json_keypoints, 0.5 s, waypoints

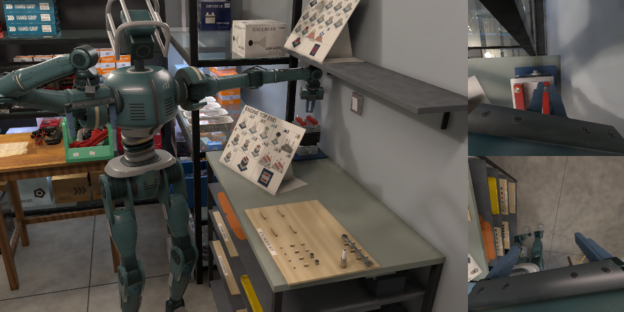R 360 -298 418, 0 0 -100, 0 -100 0, 110. L 115 852 221, -22 16 -96, 59 81 0, 12. Base. Camera 1558 -643 842, -75 53 -40, 58 82 1
{"right": {"points": [359.8, -298.3, 537.6, 359.7, -233.3, 417.6, 359.6, -363.3, 417.6]}, "left": {"points": [140.7, 832.8, 336.6, 124.1, 864.5, 220.9, 105.1, 838.5, 221.0]}, "base": [0.0, 0.0, 0.000]}

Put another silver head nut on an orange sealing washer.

{"right": {"points": [359.6, -298.5, 537.3, 359.4, -233.4, 417.4, 359.4, -363.4, 417.3]}, "left": {"points": [143.8, 832.7, 326.6, 126.2, 863.0, 211.0, 109.3, 839.8, 211.0]}, "base": [0.7, -0.2, 0.000]}
